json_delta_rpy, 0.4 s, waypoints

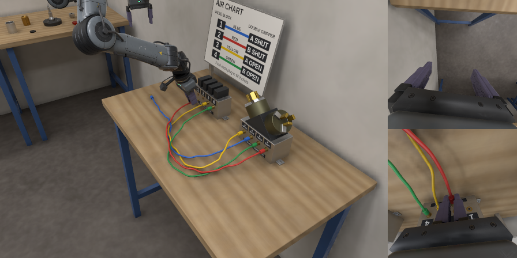R 325 -310 59, 33 5 -94, -15 99 0, 13. L 258 190 252, 0 0 -100, -100 -1 0, 94. Base. Camera -106 -1330 747, 31 73 -61, 92 -40 -1

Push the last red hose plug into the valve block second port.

{"right": {"position": {"x": 7.6, "y": 0.0, "z": -1.0}, "grip": 0.00}, "left": {"position": {"x": 0.0, "y": 0.1, "z": -0.2}}, "base": {"forward": 0.1, "left": 0.0, "turn_left": 0.0}}
